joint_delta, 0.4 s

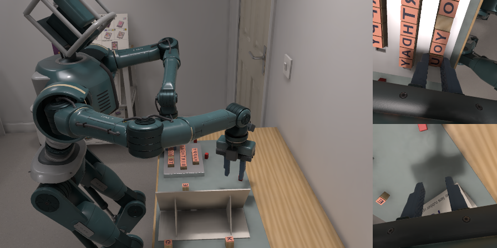R joints 96 40 -102 78 -84 83 -25, 549 -254 99, 0 0 -100, 88 -48 0, 36. L joints 98 14 -109 111 -89 71 5, 346 -1 50, 1 0 -100, -100 2 -1, 21. Torso joints 343. Base. Camera 373 -1108 751, 3 88 -48, 100 -5 -3

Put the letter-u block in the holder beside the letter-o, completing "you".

L494496496496494497501510 B500500500
